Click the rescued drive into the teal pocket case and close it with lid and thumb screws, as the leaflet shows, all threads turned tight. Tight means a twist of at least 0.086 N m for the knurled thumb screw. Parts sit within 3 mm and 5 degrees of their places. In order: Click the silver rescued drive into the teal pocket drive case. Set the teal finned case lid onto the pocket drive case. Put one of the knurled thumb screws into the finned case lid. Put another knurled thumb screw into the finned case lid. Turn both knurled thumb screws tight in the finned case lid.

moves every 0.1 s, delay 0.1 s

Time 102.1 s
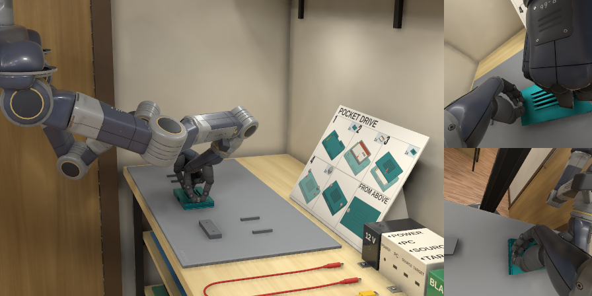C515 R484637642500600500402500522006t515535625i524555625m506556625r490540563l479539557e466583581 L475637671500600500412500452006t516463624i524442625m506443625r490460561l479460555e391625690

R498501499500551499500 L499501500500550501500
R499501500500558500500r500500497l500500498e486532445 L499501499500558500500t500487496r500499497l500500498
R499501500500558500500 L499501499500558499500
R499501500501556500500r500501497l500501498 L499501500499556499500
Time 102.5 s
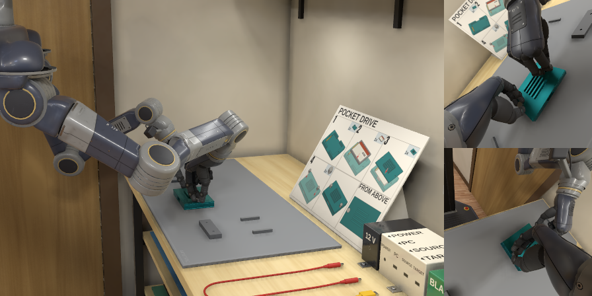C515 R484637642500600499443501582005t513535624i524555625m506556625r490540559l479539554e463594562 L475637671499600501403499525005t516463624i524443625m506443625r490459558l479460553e386624696

R499501500501554500500e478524468 L499501500499554500500r500499498l500499499
R500501500501553500500 L500501499499552500500
R500501500500552499500r499501499l500501498 L500501499500552501500
R499500500500551499500 L499501499500552501500r499499499l500499499
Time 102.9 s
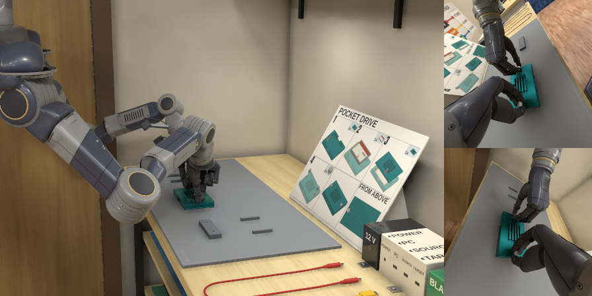C515 R484637642499600500520501598005t513535624i524555625m506556625r490540557l479540553e453604548 L476637671500600500451500587005t516463624i524443625m506443625r490458556l478459552e393614708

R500500500500551499500 L499501499499551500500
R500501501500553500500r500502499l500501499 L499501499500553500500
R500500500500557500500 L499501499500556500500
R500500500500546499500t507515496e502502533 L500500499500544501500e538469487
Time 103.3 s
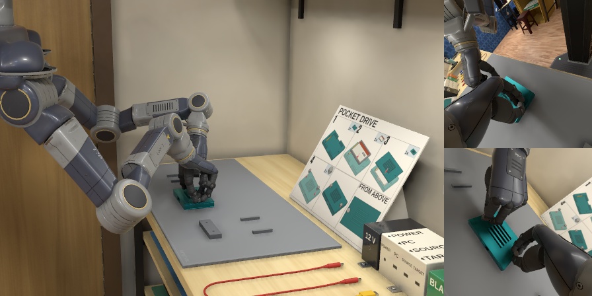C515 R484637642499600500589501545004t510536624i524554625m506556625r490542556l478542551e447613558 L476637671501600500538500592005t516463624i524443625m506443625r490458556l478458551e416597707

R500500500499522498500 L499500499500522501500
R499500500499506499500t509514496m500494497
hold
R500500500
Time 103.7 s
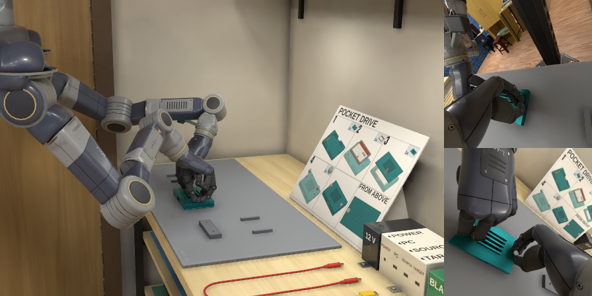C515 R484637642500600500596500527005t511536624i524555625m506556625r490543556l478542550e448613562 L476637671500600499555501583005t516463624i524443625m506443625r490458556l478458551e421593706

hold
Rt509514496i498493498
hold
Rt505507498i499496499m500497499 Lt500493498i499503499m500502499
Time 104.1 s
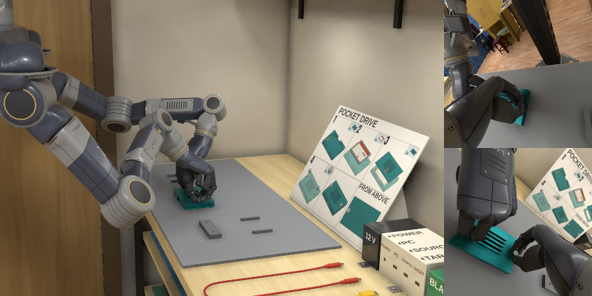C515 R484637642500600500596500527005t512536624i524555626m506556625r490543556l478542550e448613562 L476637671500600500555500583005t516463624i524443625m506443625r490458556l478458551e421593706

R500499500t499500500i500500499m500501500 L499499499t501500500i500501500m500501500
Rt499499500i500502500m500502500 Lt500502500i500498500m500498500
Rt499498500i500503500m500503500 Lt500503500i500497500m500497500
R499500500500487500500t500497500i500504500m500504500 L498499500500487500500t500503500i500496500m500496500
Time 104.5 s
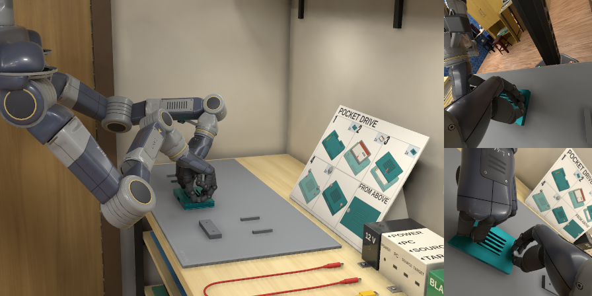C515 R485636642500600500596500527009t511533625i524557626m506558625r490543556l478542550e448613562 L476637671499600500555501583010t516466625i524441625m506441625r490458556l478458551e421593706

R499500499500463500500t501494499i500508499m500508500r500499502l500499501 L498500500501463500500t499506500i500494500m500493500r500501502l500501501
R499500498500449500500t503494499i500507500m500506500r500497503l501498505e501493465 L498500500501449500500m500495500r501503503l501503503
R499499498501447500500t503494499r500498506l500498504 L499499499500447499500r500502506l501502505
R500499499501448501500t503498500r500499504l501498506 L499499499500448499500i500497501r500501504e458530502
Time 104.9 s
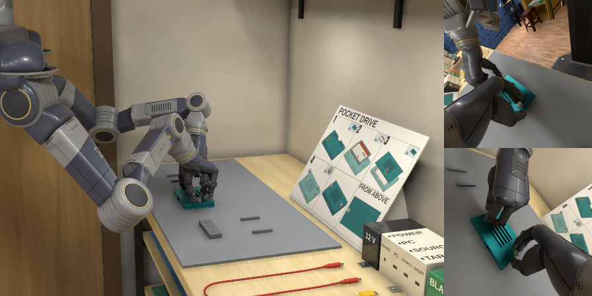C515 R484637642500600499559501581022t513527624i524565625m506565625r490540559l478540554e449610550 L476637671500600500492500600021t516471625i524435625m506435625r490460559l479461554e405605710

R500500499501449501500 L499500499500449500500i500499500r500500503
R500500499501449500500t501502501r500500502l501499504 L499500499499450500500r500500502l500499503
R500500499501448500500r500500502 L499500499500449500500r500500502
R500500499500447501500r500500502 L499500499500448500500r500500502l500500502
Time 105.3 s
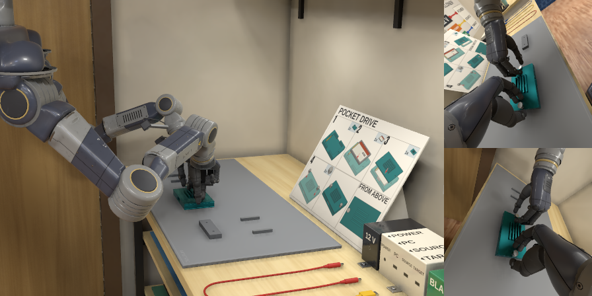C515 R485637642501600499485501599022t515528624i524565625m506565625r490540563l479539559e457601550 L476637671499600500424500565022t515472625i524435625m506435625r490460563l478460557e390617705

R500500500500446501500i500501500r500500502 L499500499500446500500r500500502l500500501
R499500500501444501500r500500502 L499500499500444500500r500500502l500500501
R499500500500442500500r500500502 L499500499501442500500r500500502
R499500500500442500500e510465562 L499500499501442500500l501501501e522500484
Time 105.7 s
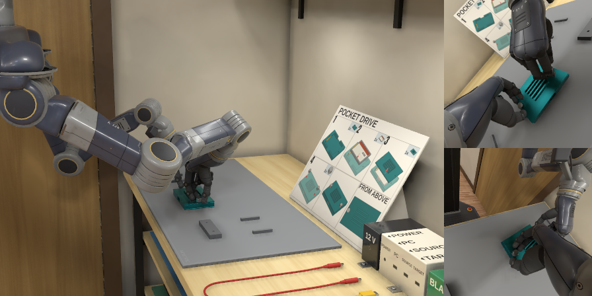C515 R485637642500600500416500554022t515528625i523566625m506565625r490540565l479539559e465589570 L476637671500600499401500485022t515472625i524434625m506435625r490460565l478460559e387625694

R499499500500459500500 L499499499501459500500
R500499500500483500500 L500499499501483500500
L499500499
hold
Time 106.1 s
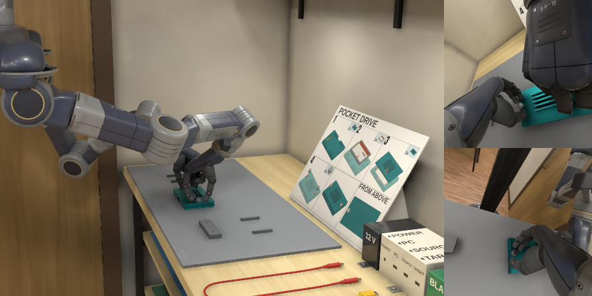C515 R485636643499600500402499519022t515528625i524566625m506565625r490540566l479539559e466582581 L476637671501600499413501450022t515472625i524434625m506435625r490460566l479461559e392624691

hold
hold
R498500499t500506500i500495500m500496501 L499501500t500494500i500505500m500504500
R497501499 L498501500
R497501499t500506500i500495500m500495500
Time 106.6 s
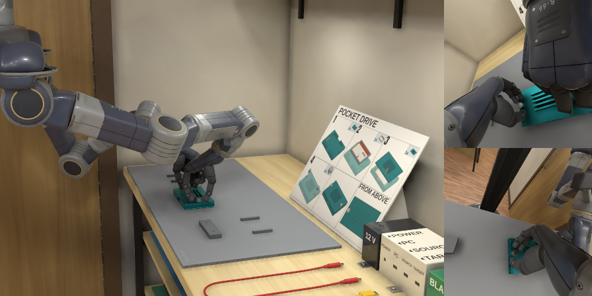C515 R485637642500600500402500520018t515531625i524564626m506563625r490540566l479539559e466583581 L476637671501600500413500451018t515470625i524437625m506437625r490460566l479461559e392624691

Rt500505500i500495500m500494500 Lt500494499i500505500m500504500
Rt500501500i500495500m500494500 Lt500495500i500505500m500504501
Rt500500499i500494500m500495500 Lt500495500i500505500m500504500
Ri500494500 Lt500501500i499501500m500502500
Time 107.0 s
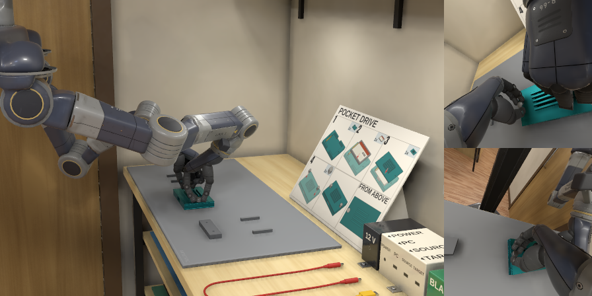C515 R484636642500600500402500520009t515533625i524558626m506557626r490540566l479539559e466583581 L475637671500600500413500451009t515465625i524441626m506441625r490460566l479461559e392624691

Ri500494499m500500499 Lt500495498i499503499m500502499
Rt501506499i500499499m500498499 Lt500490496i498505498m500504498r500499498l500500498
Rt501512497i499498498m500496498r500500498l500501499 L499501499t501486495i499507497m500505497r500500497
Rt501516496i498496498m500494498r500500497l501500497 Ll501500497
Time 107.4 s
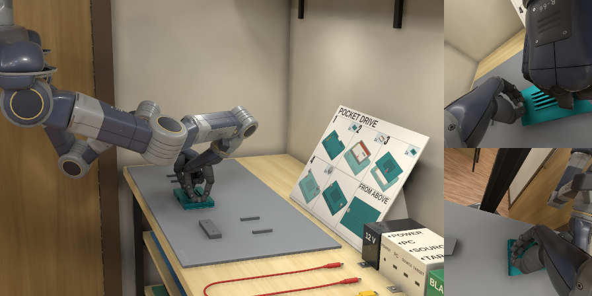C515 R484637642500600500402500520008t515532625i524555626m506555625r490540566l479539559e466583581 L475637671500600500413500451007t515464624i524442626m506442625r490460565l479461559e392624691

R499501500500504499500i498494498 L499500500500504500500i499507498m499505498r500500497
R499501499500525499500m500494497r500500497l501500497 L499501500500525501500r500500497l501499497
R499501499500547499500r500500497l501500497e496526450 L499501499500547501500
R499501499500557500500t502514496 L499501499500556500500t500488496r500500497l500500498
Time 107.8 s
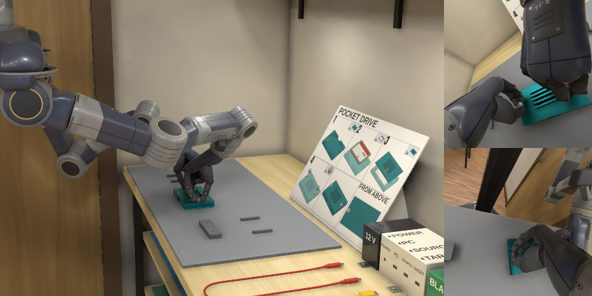C515 R484637642500600500406501535006t514534624i523555625m506555625r490540563l479539556e466586576 L475637671500600500406500466005t516463624i524443625m506443625r490460562l479461556e389624692

R500501499501558500500r500500497l500500498e483530447 L499501500500558500500l500500498
R500501499501557500500 L499501500499557500500
R499501499500555500500 L499501500499555500500r500499498l500499498
R499501500500552500500t504513496m499492497r500501498l500501498 L500501500499552500500
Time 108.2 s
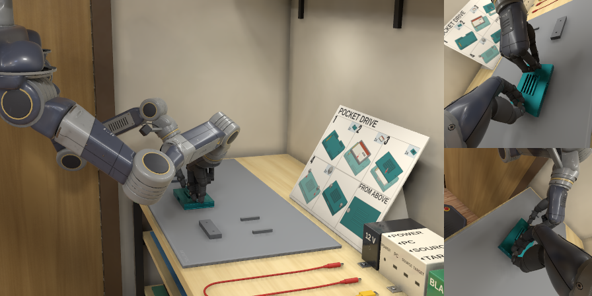C515 R484637642500600499475501597006t513535624i523555625m507556625r490540559l479539553e457600550 L475637671500600500418499557005t516463624i524443625m506443625r490460559l479460553e389617706

R499501500501550499500 L500501500499550500500
R499501500500550499500e486516496 L499501499500550500500r499499499l500499499
R499501500500551500500r499501499l500501499 L500501499500551500500
R499501500500552500500 L500501499500552501500
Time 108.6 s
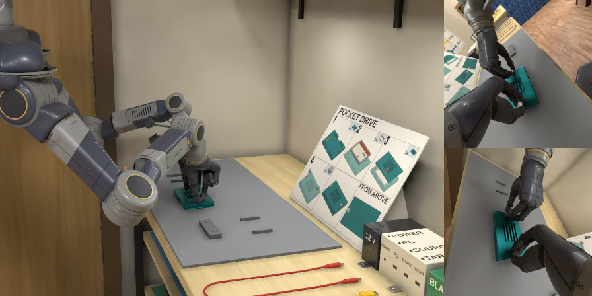C515 R484637642500600499549501587005t514534625i523555625m506555625r491541557l479540552e450608548 L476637671500600500480500598005t516464624i524444625m506443625r490459557l479459552e404605711

R499501500500555500500 L500501499500554500500t500487496r500499499l500499499e547463491
R499500500500552499500t505513496m500493496r500501499l500501500 L500501499500552500500
R499500500500532499500 L499500499500532500500
R499500501500511499500 L499500499
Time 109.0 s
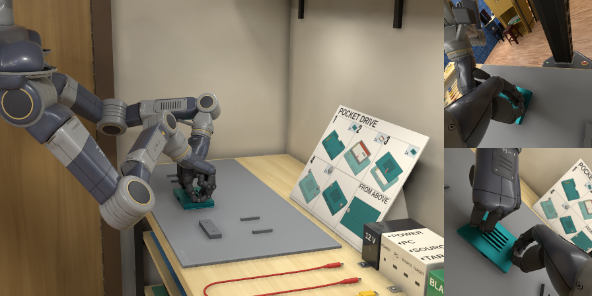C515 R484637642500600500595500531006t514534625i523555625m506555625r490542556l478541551e449612561 L476637671500600500552500585005t516464624i524443625m506443625r490458556l478458551e420593706

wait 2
Rt503510497i499496498m499495497 Lt499491497i499504498m500503498r500499500
R499499500t501503499i500499499m500498499 L499499499t500497500i500501500m500501500r500499500
Rt500499500i500501500m500501500 Lt500501500i500499500m500499500r500501500
R499499500500496500500t500497500i500502500m500502500 L499499499500496500500t500502500i500498500m500498500r500501500
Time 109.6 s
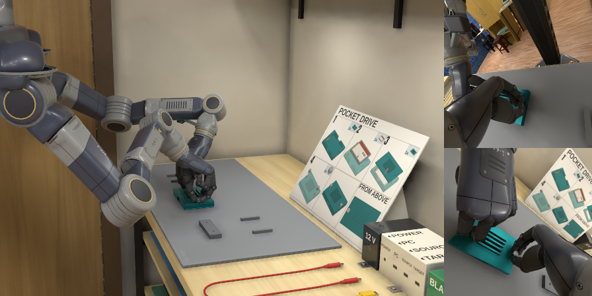C515 R484637642500600500596500527006t514534624i524555625m506556625r490542556l478542551e449612561 L476637671500600500555500584006t516464624i524443625m506443625r490457556l478458551e420593706

R499499500500475500500t500497500i500504500m500503500e502496480 L499500500500476500500t500503500i500496500m500496500
R499500500500454500500t500496500i500505500m500505500r500500501 L498500500500454500500t500504500i500495500m500495500l500500501
R499500499500447500500t501494500i500508500m500508500r500498503l500500503 L498499499500447500500t500506500i500492500m500494500r500502503l500501501e457531513
R499499498501448500500t501493500r500498506l500499504 L499499499500448500500t499504500i499492500r500501506l501502505
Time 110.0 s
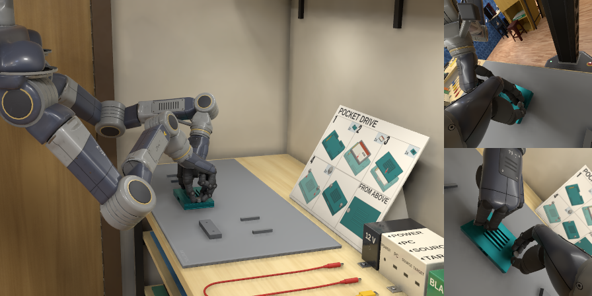C515 R484637643500600499574501567014t514530624i524560625m506560625r490542557l478542551e450609550 L476637671500600500511500599014t516468625i524439625m506439625r490458556l478458551e407602711

R500499498501450500500i500505500m500504500r500499504l501498506 L499500499500450500500i499496500r500501505l501503505
R501500499501451500500t501501500r500500503 L499500499500451500500i499500500m501499500l501502505
R501500499501450501500r500500502l500500502 L499500499500451500500i500501500r500500502l500500503
R500500499500449501500t500503500r500500502l500500502 L499500499500449500500r500500502l500500503
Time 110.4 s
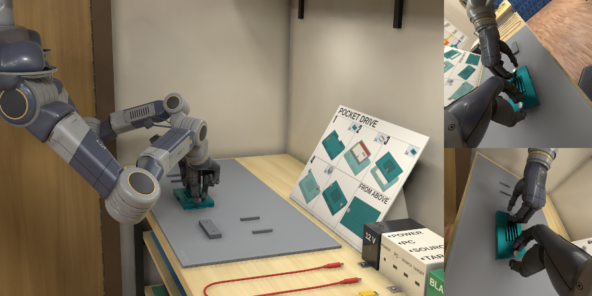C515 R484637642501600499516501599025t515525624i523565625m506565625r490541562l479540557e454603547 L476637671499600500447500585022t515471625i523434625m506435625r490460562l479461556e395612710

R500500500500447501500r500500502 L499500499500447500500r500500502e481521479
R500500500500444500500t500501500r500500502l501499502 L499500499501445500500r500500502
R500500500501442500500r500500502 L499500500501443500500r500500502
R499500500500442501500r500500502 L499500499500443500500r500500502
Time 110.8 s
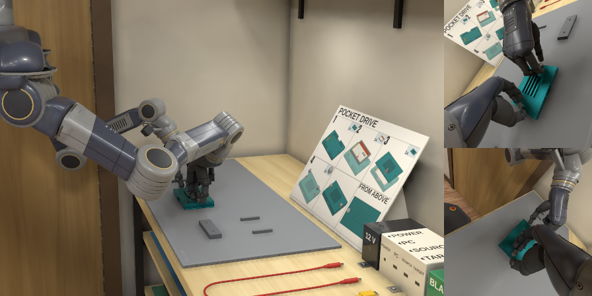C515 R485637642500600499440501580022t515528624i523566625m506565625r490540564l479540559e463593560 L476637671500600500402500520022t515472625i523434625m507435625r490460564l478461559e386622700

R499499500500448500500e506469558 L499500498501448500500
R499499499500469500500 L499499499501468500500
R499499499500490500500 Ll500500501
L499500499
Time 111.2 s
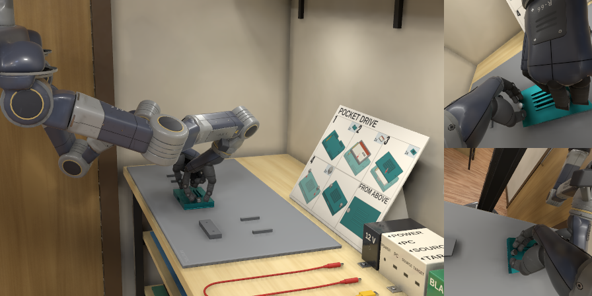C515 R485636643499600500402499520022t515528624i524566625m506565625r490540566l479539560e466582581 L476637671501600499413500451022t515472625i523434625m507435625r490460566l478461559e392624692

hold
hold
Rt500501500m500499500 Lt500498499
R498500499t500505500i500496500m500495500 L498501499t500493499i500504500m500504500
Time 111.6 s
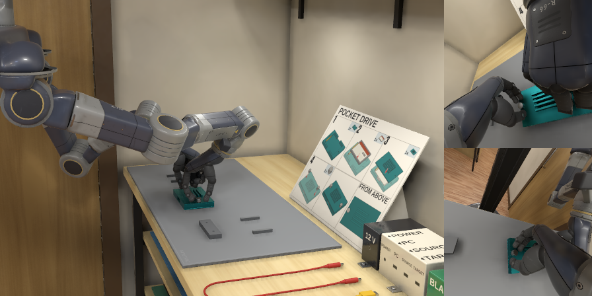C515 R485636643500600500402500520022t515528624i524566625m506565625r490540566l479539560e466582581 L476637671500600500413500451021t515471625i523434625m507435625r490460566l478461560e392624692

R497501498t500505500 L497501499
Rt500505500i500496500m500495500 Lt500496500i500505500m500504500
Rt500505500i500496500m500495500 Lt500497500i500505500m500504500
Rt500505500i500496500m500495500 Lt500498500i500505500m500504500
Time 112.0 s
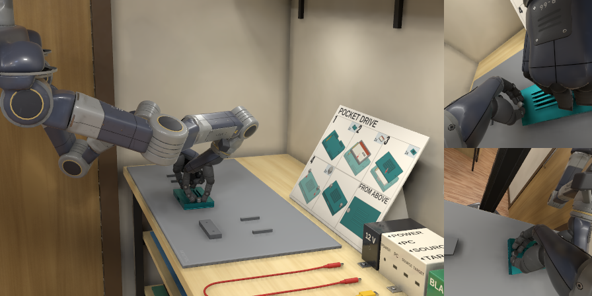C515 R484637642500600500402500520012t515533625i524561625m506559625r490540566l479539560e466582580 L475637671500600500413500451011t515465624i524440625m507440625r490460566l478461560e392624692

Rt500506500i500496500m500495500 Lt500497500i500505500m500504500
Rt500503499i500495500m500500499 Lt500499500i500501500m499500500
Rt500501499i500495500m500500499 L499501499t501494498i499502499m499502499r500500499l501500499
Rt500506499i500499500m500497499 Lt501489497i499504498m500504498r500500497l501500497
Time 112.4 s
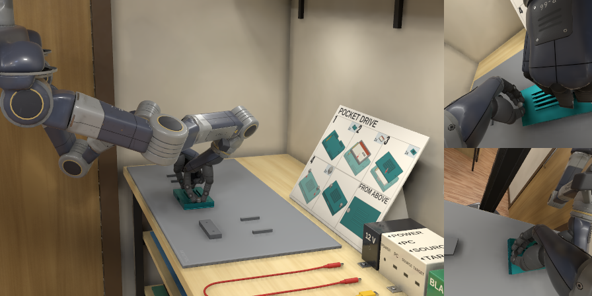C515 R484636642500600500402500520009t515534625i524557626m506558625r490540566l479539560e466582580 L475637671500600500413500451008t515465624i524441626m506441625r490460566l478461560e392624692

Rt501511498i499498499m500494499r500500499l500500499 Lt502488496i499506498m500505498
Rt501517495i499497498m500493498r500500497l500500497 Li499507498m500506498r500500497l501500497
R499501500500504500500t502518494i499495497m499493497 L500500500500504500500t501489496r500500497l501500497
R498502499500524500500i499493497m499492496r500500497 L499501500500525501500r500500497e488500510
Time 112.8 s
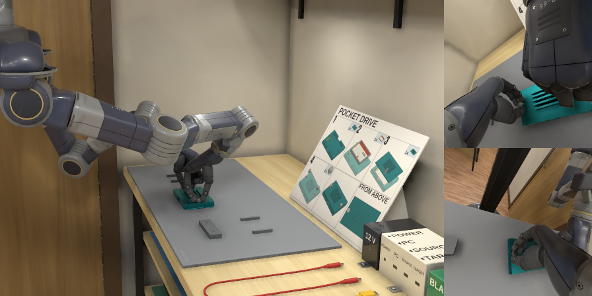C515 R485636642500600500402500521006t515536625i524557625m507556626r490540564l479539558e466582580 L475637671500600500412500452006t515463624i524442625m506442625r490460563l479461557e392624692

R498502499500546500500r500500497l501501497 L499501499500547501500t501488496r500500497l500500498
R498501499500557500500e490530443 L499501499500556500500m500504498r500500497l500500498
R498501500500558500500m500493497r500500497 L499501500500558499500
R498501500501556500500i498494498r500500497l500500498 L499501500499556500500r500499498l500499498
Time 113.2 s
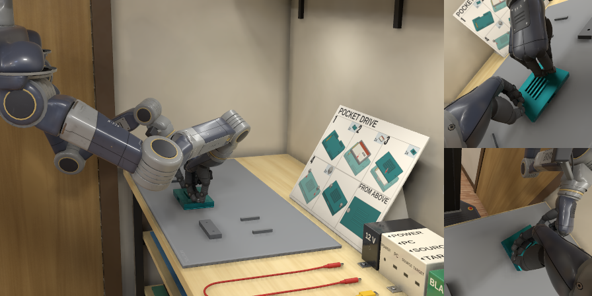C515 R485637642501600499446501584005t514536625i524556625m506555625r490540561l479540554e462594557 L475637671500600501404499529006t515464624i523443625m506443625r491460559l479461553e386621701

R499501500501553500500e480521465 L499501500499553500500
R499500501501550500500r500501497l500500498 L499501500499550500500
R499500501501548500500 L500501500499548500500r499499499l500499499
R499500501501548500500 L500501500500548500500
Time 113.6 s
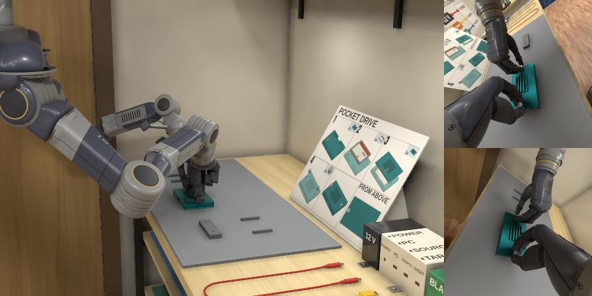C515 R484637642500600499511501599005t515536625i524557625m506555625r490541558l479540552e456600547 L475637671500600500443500582006t515464624i523443625m506443625r491459558l479460552e392614709

R499500501500548500500r499501499l500501499 L500501500500548500500
R499500502500549500500 L500501500500549500500r500499499l500499499
R499500502500553499500e496513529 L500501500500553500500e545465493
R500500502500555499500t504516495r500502499l500501499 L500501500500555500500
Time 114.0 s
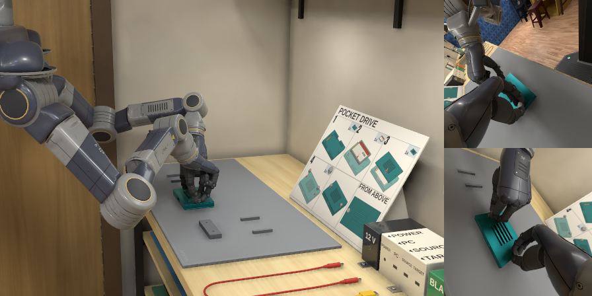C515 R484637642499600499581501558005t511536625i524556625m506556625r490542556l478541551e450609553 L476637671500600500524500597006t515464624i523443625m506443625r490458556l478458551e413598710

R500500501500539499500t508517495 L500500500500538501500
R499499501500516499500t512516495 L499500499500515501500
hold
Rt515516495
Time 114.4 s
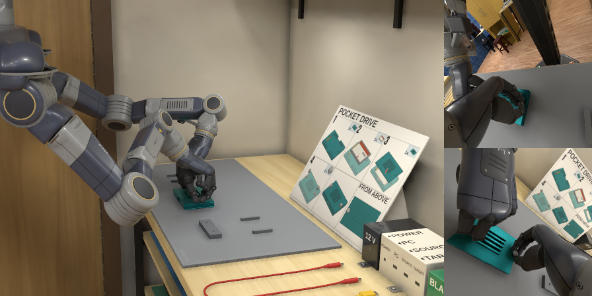C515 R485637642500600499596500527002t507537624i524555625m506554625r490543556l478542551e450610561 L476637671499600500555501584006t515464624i524443625m506443625r490458556l478458551e421592706

Rt513513497i499496499 Lt500489497i499505499m500503499r500499499
Rt505505499i499498499m500498499 Lt500496499i500502500m500501500r500499500
Rt500499500i500501500m500501500 L499499499t500501500i500499500m500499500r500501500
Rt500498500i500502500m500502500 Lt500502500i500498500m500498500r500501500
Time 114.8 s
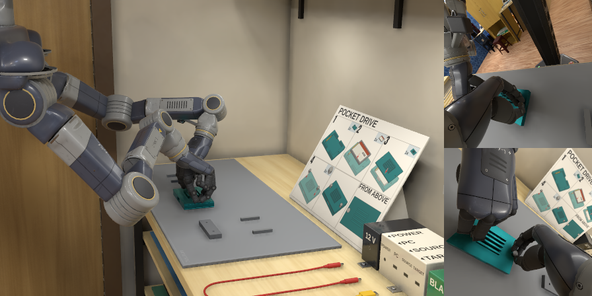C515 R484637642500600499596500527004t507537624i524556625m506555625r490543556l478542551e450610561 L476637671499600500555500584008t515465624i524443626m506443625r490458556l478458551e421592706

R499498501501499500500t500497500i500503500m500503500 L499499500500499499500t500503500i500496500m500497500
R499499500501480501500t501496500i500504500m500504500e502496483 L499500500500480499500t500503500i500496500m500496500
R499499500500457501500t505491500i500508500m500510500r500498504l500499503 L498500500500457500500t500505500i500494500m500494500r500501502l500501503
R499499499500448500500t507492500i500506501m500509500r500499503 L498500500500448500500i500494500r500501506e458530515
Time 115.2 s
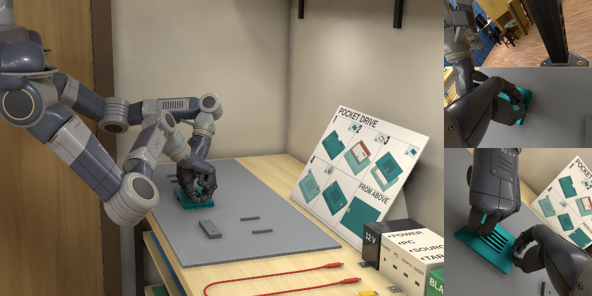C515 R484637643499600500588501547011t507533624i524559625m506558625r490543556l478542551e451610558 L476637671500600500536500593014t515468624i524439625m506439625r490458556l478458551e418594708

R499499499501449500500t506496500m500506500r500498507l501498506 L499499500500449500500i500494500r500501505l501502506
R500500498501451500500t504500500r500500504l500499503 L499500499500451500500i500496500l500501504
R501500498501451500500r500500504 L499500499500452500500i500498500m500499500r500499504l500500503
R501500498501451500500i500501500r500500502l501499503 L499499499500452500500i500501500l500500502
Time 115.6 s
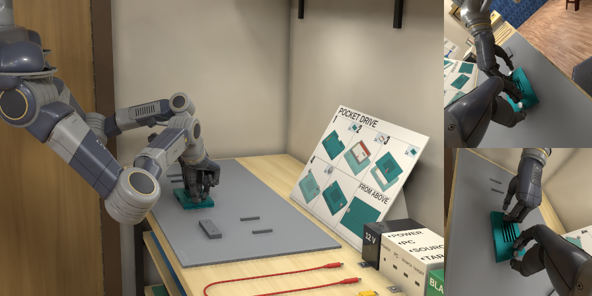C515 R484637642500600499521501598023t514528624i524565625m506566625r490541562l478540556e455602546 L476637671499600500452500588022t515472624i524433625m506435625r490460562l478460557e396610711

R500500499500451501500r500500502 L499500499500451500500i500501500
R500500499500450501500r500500502 L498500499500450500500r500500502
R500500500501447500500r500500502l500500502 L499500499500447500500l500500501
R499500500501444500500r500499501e519472548 L499500499501444500500r500501501e498514476
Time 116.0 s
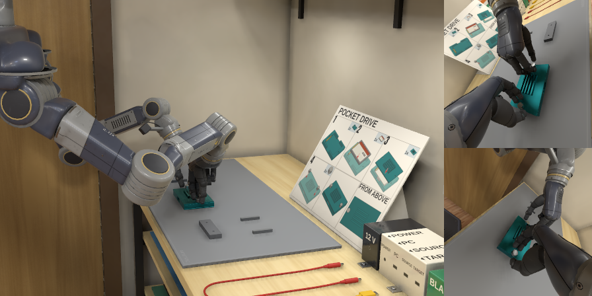C515 R485637642500600499456501590023t514528624i524565625m506566625r490541565l479539559e461596553 L475637671499600499408500539022t515472624i524434625m506435625r490459565l478460558e387619705

R499500500500442500500r500499501 L499500499501443500500
R500500499500442500500 L499500499501443500500l501501501
R499499500500460500500 L499500499501459500500
R499499500500484500500 L499499499501482500500
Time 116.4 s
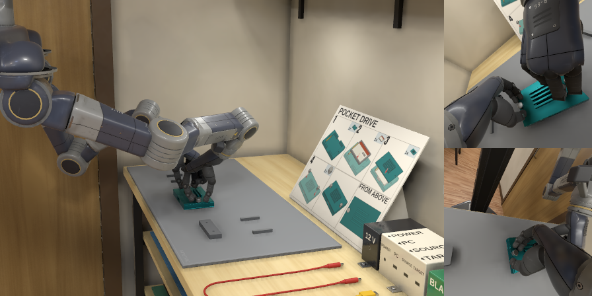C515 R485636643499600500403499523023t514528624i524565625m506566625r490540566l479539560e467582580 L476637671501600499411500454022t515472624i524434625m506435625r490460566l479461559e391623693

L499500499
hold
Rt501501500i500498500m500499500 L499500499t500498500i500501500m500501500
R499500499t501504500i500495500m500496500 Lt500495500i500504500m500504500
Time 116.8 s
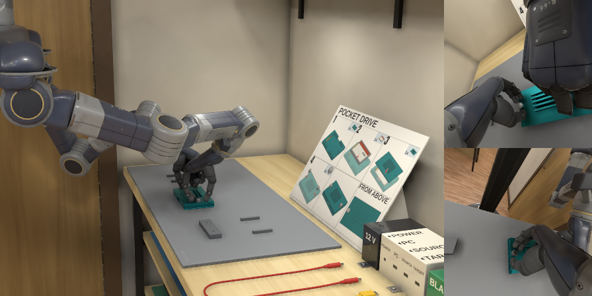C515 R485636643500600500402499520022t514528624i524565625m506566625r490540566l479539560e466582581 L476637671501600500413500450022t515471624i524434625m506435625r490460566l479461560e392623693

R497501500i500495500 L498501500
Rt500504500i500495500m500496500 L497501500t500495500i500505500m500505500
R498500499t500503500i500495500m500496500 Lt500495500i500505500m500505500
Rt500503500i500495500m500496500 Li500505500m500505500
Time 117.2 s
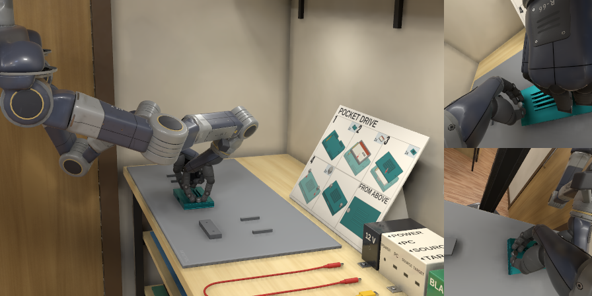C515 R484637643500600500402500520014t515532624i524560626m506562625r490540566l479539560e466582581 L475637671500600500413500451012t516466624i524439625m506439625r490460566l479461560e392623693

Rt500499500i500494500m500496500 Lt499495500i500505500m500505500
Ri500494500m500495500 Lt499498500i500501500m500501500
R499501499i500499499m500495500 Lt500494498i499502499m500502499
R499501499m500495500 Lt500489496i499505498m500504497r500500497l500500498
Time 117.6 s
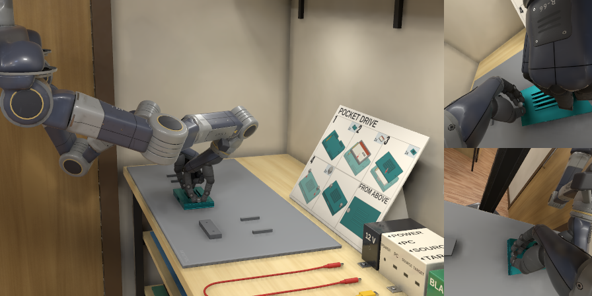C515 R484636643500600500402499520009t515531624i524555626m506556625r490540566l479539560e466582581 L475637671501600500413500451008t516465625i524441626m506442626r490460566l479461560e392623693

Rm500495500 Lt501487495i499507498m499506497
Rt500505499i499495499m500499499l500500499 Li499507498l501500497
Rt501510498i499492499m500497498r500500497l500500498 L500500500500501500500t501488496m499507498r500500497l501499497
R500501499500517499500t501514496i498491498m499496497l501500497e502506481 L500501500500518500500e491499509
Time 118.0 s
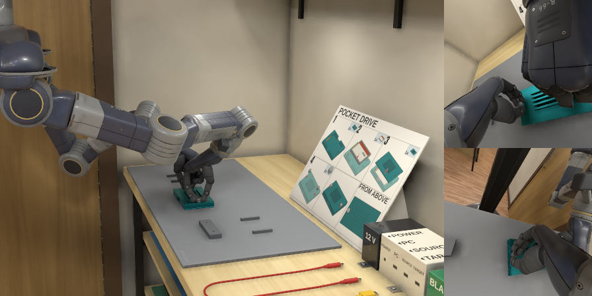C515 R484637643500600500402500520008t515531624i524555625m506554625r490540566l479539560e466582581 L475637671500600500413500451006t516463624i524442626m506443625r490460563l479461557e392623693

R500501499499541499500t501511497i498493498r500500497 L499501500500542501500m500505498r500500497l500500498
R500502498500555500500t502512496i498493497m499495497r500500497l501501497 L499501499500555501500t500487496r500500497l500500498
R500501499501559500500r500500497e486529442 L499501499500558500500
R500501499500557500500l501500498 L499501499499557499500r499499497l500499498
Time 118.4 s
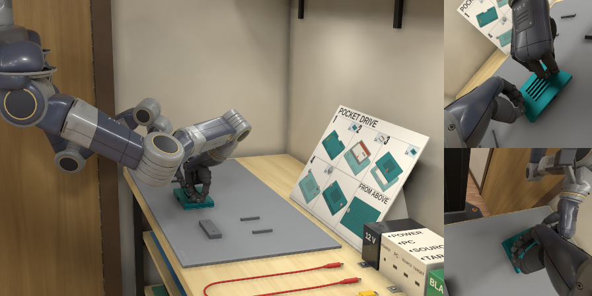C515 R484637643500600499441501581005t513533624i524553625m506554625r490540561l479540556e463592559 L475637671499600501402499522005t516463624i524442626m506444625r491460559l479460554e386621702

R500501499500554500500t505511497r500500497l500500498 L500501499499554500500
R500501499501551499500 L500501499499551500500
R500501499501549499500r500501497l500500498e485513479 L499501499500549500500r500499499l500499499
R499500499500548500500 L499501499500548500500
